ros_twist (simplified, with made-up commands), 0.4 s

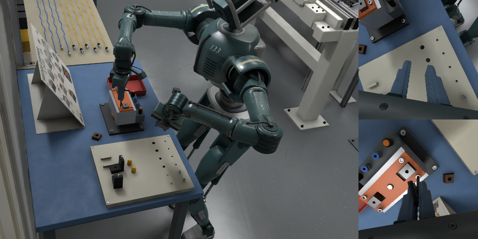R 472 18 152, 0 0 -100, 50 86 0, 5. L 369 220 156, 0 -48 -88, -77 56 -31, 24. Base. Camera 821 1250 1155, -34 -68 -65, -93 34 13

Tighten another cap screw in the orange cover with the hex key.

right_twist: {linear: {x: 0.000, y: -0.001, z: 0.000}, angular: {x: 0.02, y: 0.00, z: -2.09}}
right_gripper: {position: 0.000}
left_twist: {linear: {x: 0.000, y: 0.000, z: 0.000}, angular: {x: 0.00, y: 0.00, z: 0.00}}
left_gripper: {position: 0.024}
cmd_vel: {linear: {x: 0.000, y: 0.000}, angular: {z: 0.000}}
